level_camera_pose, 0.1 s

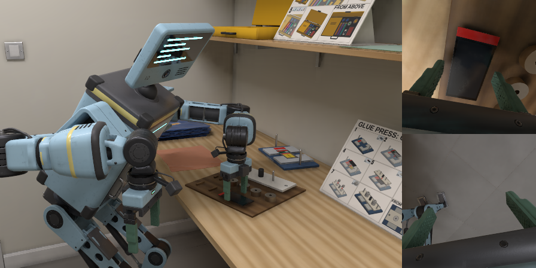R -128 470 787, 0 100 0, -28 0 -96, 110. L 123 578 1234, 1 100 0, 73 -1 68, 75. Base. Camera 613, 0 28 96, 100 0 0
R468618447500600500472500404110 L531644559501600500573499568075 B500500500

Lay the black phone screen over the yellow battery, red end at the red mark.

L531646559501600500573499568075
